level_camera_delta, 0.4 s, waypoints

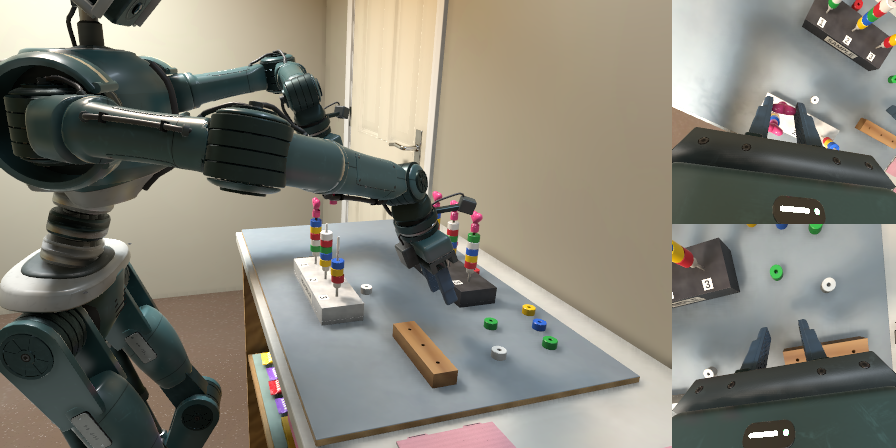R 189 360 757, 40 91 13, 30 0 -95, 40. L 1 247 998, 31 93 21, 54 1 -84, 30. Base. Camera 460, 1 31 95, 100 -2 0

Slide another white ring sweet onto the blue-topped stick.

R573539446500500501500 L475485414499526499490 B500500500
